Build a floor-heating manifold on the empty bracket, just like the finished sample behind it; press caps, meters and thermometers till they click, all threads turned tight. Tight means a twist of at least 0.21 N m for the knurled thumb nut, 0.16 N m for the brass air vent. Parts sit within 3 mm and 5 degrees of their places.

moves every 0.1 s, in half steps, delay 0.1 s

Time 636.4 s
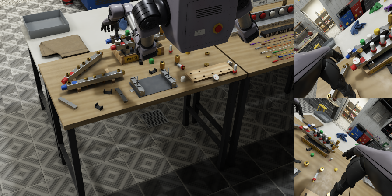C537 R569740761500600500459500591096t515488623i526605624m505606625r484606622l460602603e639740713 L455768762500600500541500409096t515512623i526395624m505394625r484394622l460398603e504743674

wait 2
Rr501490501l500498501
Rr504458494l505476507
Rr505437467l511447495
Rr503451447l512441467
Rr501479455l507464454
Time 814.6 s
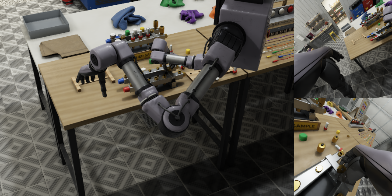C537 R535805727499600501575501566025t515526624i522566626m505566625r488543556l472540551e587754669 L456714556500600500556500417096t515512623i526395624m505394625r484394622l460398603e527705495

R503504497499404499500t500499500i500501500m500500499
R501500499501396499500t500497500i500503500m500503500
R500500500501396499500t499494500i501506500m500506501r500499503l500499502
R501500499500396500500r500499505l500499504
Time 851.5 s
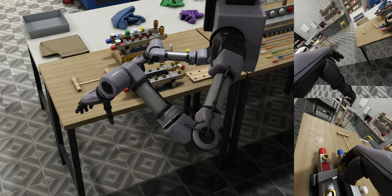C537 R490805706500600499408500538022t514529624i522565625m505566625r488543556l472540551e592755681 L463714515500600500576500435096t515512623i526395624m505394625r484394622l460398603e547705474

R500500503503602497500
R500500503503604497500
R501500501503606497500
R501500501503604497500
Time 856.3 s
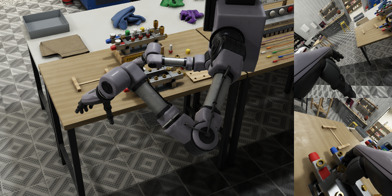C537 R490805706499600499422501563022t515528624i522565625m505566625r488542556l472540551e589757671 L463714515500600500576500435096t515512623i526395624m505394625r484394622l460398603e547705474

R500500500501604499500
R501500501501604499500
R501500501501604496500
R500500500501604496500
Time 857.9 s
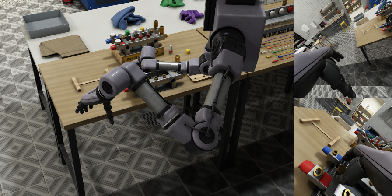C537 R490805706501600500442501581037t516521624i523573625m505573625r489541562l473539556e581758664 L463714515500600500576500435096t515512623i526395624m505394625r484394622l460398603e547705474

R500496500500396503500
R500496500500392503500
R500498500499394501500
R499496501499396501500
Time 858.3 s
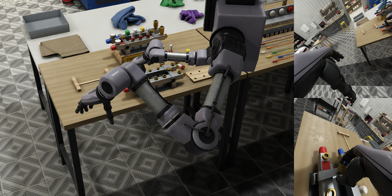C537 R490805706501600500404501528037t515521624i523573625m505573625r489540566l473538559e592755680 L463714515500600500576500435096t515512623i526395624m505394625r484394622l460398603e547705474

R499496501499396501500
R501496501499396501500
R499496501499392501500t500503500i500497500m500496500
R499496501497394500500t500505500i500495500m500495500
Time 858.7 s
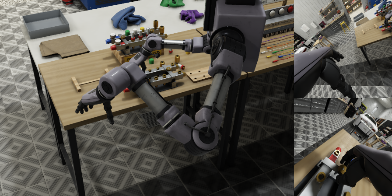C537 R491805706501600501415502447037t515521624i523573625m505572625r489540566l473538559e589749699 L463714515500600500576500435096t515512623i526395624m505394625r484394622l460398603e547705474

R497496500497394500500i500495500m500495500
R499496501497394500500t500504500i500495500m500495500
R497496500497416500500t500504500i500495500m500496500
R497498500497458500500t500499500i500499500m500499500
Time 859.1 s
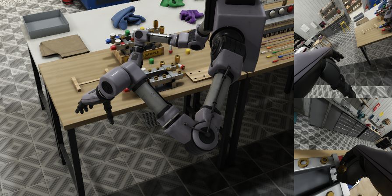C537 R490805706500600500474500403026t515525624i522567625m505566626r489540566l473538559e569745702 L463714515500600500576500435096t515512623i526395624m505394625r484394622l460398603e547705474

R500500500t501507498i500498499m500497498r500500499
Rt501515496i500494498m500494497r500500497l500500497
Rt502520494i499491497m500491496
R499500499500522500500r500500497
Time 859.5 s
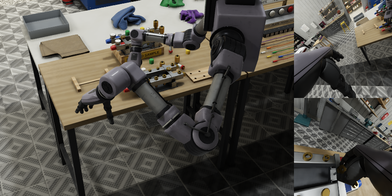C537 R490805706500600500484500401023t515527624i522565625m505565625r489540564l473538557e563743700 L463714515500600500576500435096t515512623i526395624m505394625r484394622l460398603e547705474

R499500499501562501500m500491497r500500497l500500498
R501500499501592501500l500500498
R501500499500602500500r500500497l500500498
R499498499499590501500l500501498
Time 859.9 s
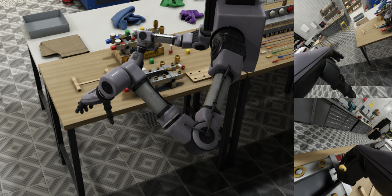C537 R490805706501600501440501420022t515528624i522565625m505565625r489540561l473538555e575745703 L463714515500600500576500435096t515512623i526395624m505394625r484394622l460398603e547705474

R499498499500562503500r500501497l500501498
R499498499500542503500
R499498499501534501500r500501498l500501498
R500500500500534500500
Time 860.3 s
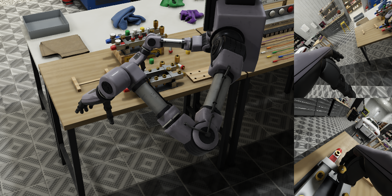C537 R490805706500600500412500452022t514528624i522565625m505565625r488541557l473539552e587748701 L463714515500600500576500435096t515512623i526395624m505394625r484394622l460398603e547705474

R500500500500534500500
R500500500500550500500r500502499l500501499
R499500499501576499500
R499500499503598500500
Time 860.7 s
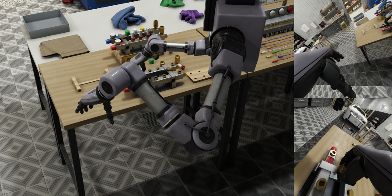C537 R490805706500600499401500483022t514528624i522565625m505565625r488543556l472540551e592750695 L463714515500600500576500435096t515512623i526395624m505394625r484394622l460398603e547705474

R499500499503604500500
R500500500503604500500
R500500500501604499500
R500500500501606499500
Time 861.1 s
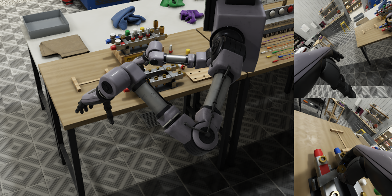C537 R490805706500600499416500554022t515528624i522565625m505565625r488543556l472540550e591756676 L463714515500600500576500435096t515512623i526395624m505394625r484394622l460398603e547705474

R500500500501604499500
R500500500503604497500
R500500500503606497500
R500500500501606496500
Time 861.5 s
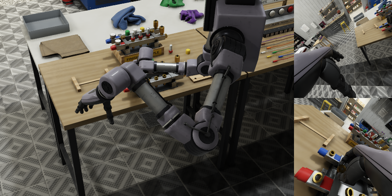C537 R490805706499600499476501597022t515528624i522565625m505565625r488543556l472540550e578758663 L463714515500600500576500435096t515512623i526395624m505394625r484394622l460398603e547705474

R500500500500604497500
R500500500500606497500t501509498i500495499m500495498
R500498500500606497500t500501500i500500501m500500501
R501498499t500499500i500501500m500501500
